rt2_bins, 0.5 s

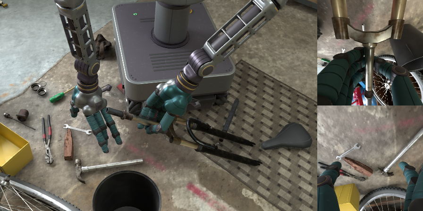R 412 -456 130, 11 -7 -99, 83 55 5, 197, tips 0 -113 232, 37 164 207, 0 113 235, -37 164 207. L 570 -211 290, 9 -50 -86, 99 -1 11, 0, tips 0 12 231, 37 -5 234, 0 -11 235, -37 -4 234. Camera 1372 -421 1402, -62 18 -76, 20 98 7

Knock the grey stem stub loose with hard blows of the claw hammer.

0 152 167 116 136 136 60 0 128 126 128 128 128 128 128 128 128 128 128 128 128 128 128 128 128 128 255 128 128 128 128 128 128 128 128 128 128 128 128
